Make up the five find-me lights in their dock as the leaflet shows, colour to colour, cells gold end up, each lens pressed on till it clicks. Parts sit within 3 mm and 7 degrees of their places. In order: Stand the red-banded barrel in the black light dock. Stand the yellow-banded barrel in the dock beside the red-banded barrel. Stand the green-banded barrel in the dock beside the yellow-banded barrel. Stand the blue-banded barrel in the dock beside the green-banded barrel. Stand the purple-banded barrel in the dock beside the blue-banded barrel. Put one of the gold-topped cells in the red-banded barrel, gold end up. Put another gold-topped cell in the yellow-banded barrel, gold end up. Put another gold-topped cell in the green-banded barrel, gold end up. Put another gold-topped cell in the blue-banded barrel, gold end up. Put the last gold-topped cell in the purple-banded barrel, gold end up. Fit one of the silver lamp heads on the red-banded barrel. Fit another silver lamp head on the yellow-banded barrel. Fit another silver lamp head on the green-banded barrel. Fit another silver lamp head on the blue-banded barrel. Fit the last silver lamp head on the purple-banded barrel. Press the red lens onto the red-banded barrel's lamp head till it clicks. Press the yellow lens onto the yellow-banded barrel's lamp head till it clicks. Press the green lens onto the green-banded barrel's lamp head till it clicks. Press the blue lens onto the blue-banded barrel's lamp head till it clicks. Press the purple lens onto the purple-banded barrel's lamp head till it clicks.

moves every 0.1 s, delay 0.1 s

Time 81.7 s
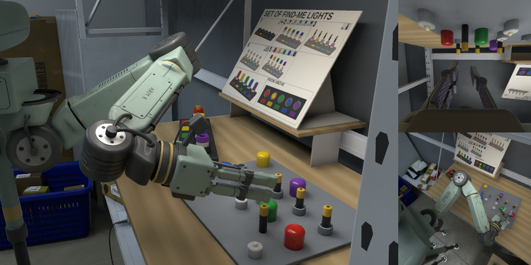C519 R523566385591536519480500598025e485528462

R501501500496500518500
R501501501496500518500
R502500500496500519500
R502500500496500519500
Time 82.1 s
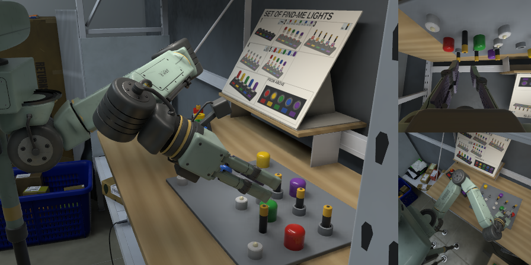C519 R523566385581556516480500598025e486531465

R502501500496500519500
R501501500496500518500
R501501501496500518500
R501501501496500519500e501502501
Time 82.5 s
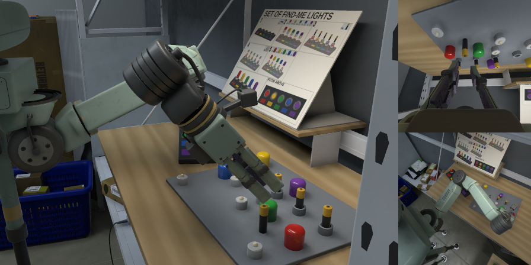C519 R524566385560579512480500598025e488537467

R502501500496500519500e498495501
R502500500496500518500
R501501500496500518500
R501501500496500519500
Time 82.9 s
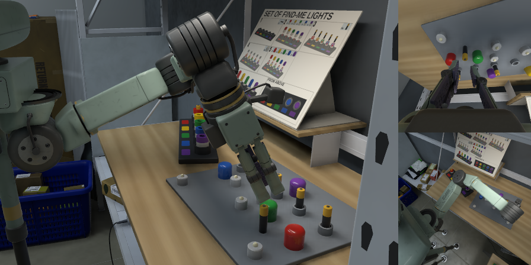C519 R524567386537593507480500598025e488537466

R500502500497500519500e503503494
R500502500497500518500e500497495
R501502501497500517500
R502503501496500516500
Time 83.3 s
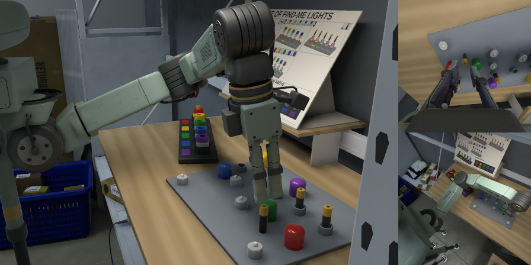C519 R524567386512599503480500598025e489537464

R502507500498500510500e503505496
R502509500e499498501
R500508500500500500500e497494504
R501506500e497494503
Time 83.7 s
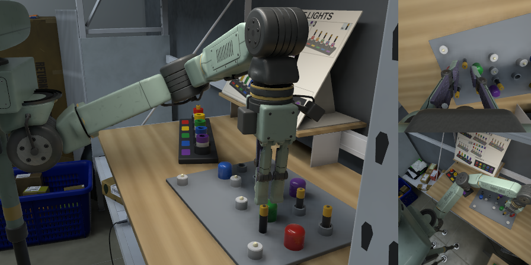C519 R525570386500600500480500598025e489538463

hold
hold
hold
R500506501
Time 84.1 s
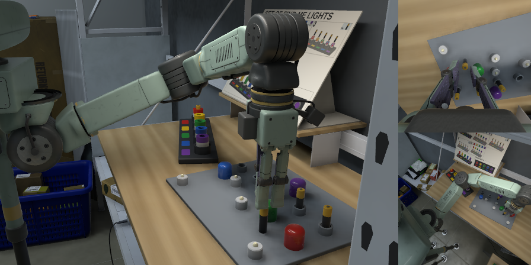C519 R525571386500600500480500598025e489537464

R500512500
R500514500
R500510500
R500506500
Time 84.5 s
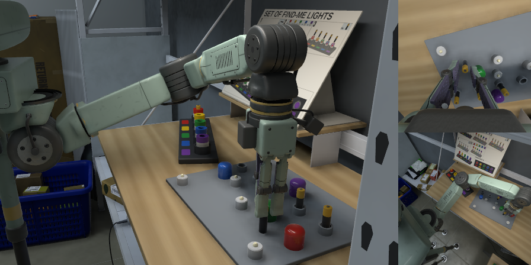C519 R525576386500600500480500598025e489539465

hold
R500500500
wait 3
R500500500500500500482
hold
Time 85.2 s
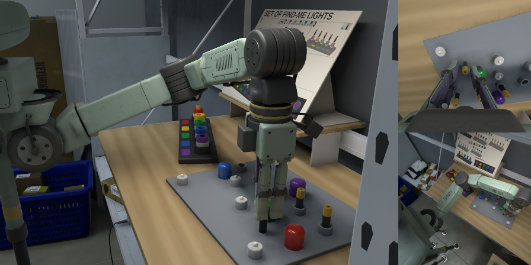C519 R525576386500600500480500598025e489539465

hold
hold
hold
hold
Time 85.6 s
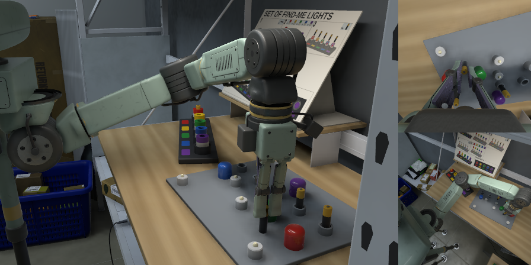C519 R525576386500600500480500598012e489539465

hold
hold
R500495500
R500486500
R500474501
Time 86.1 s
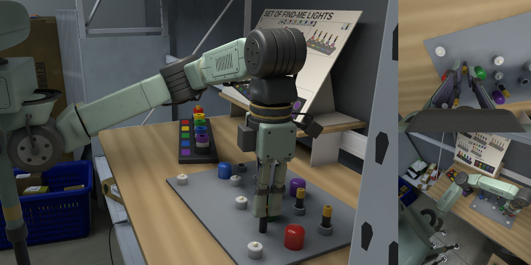C519 R525576386500600500480500598011e489539465

R500463501
R498461507500503500500
R496468516500507500500
R495478528500512499500
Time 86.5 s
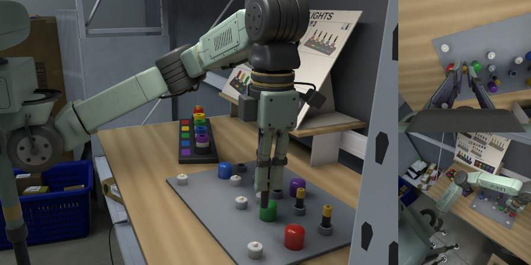C519 R525563387500600500481500598011e487533463

R493488537500516500500
R491495541500518500500
R491498543501518501500
R491499545501519501500e483501536
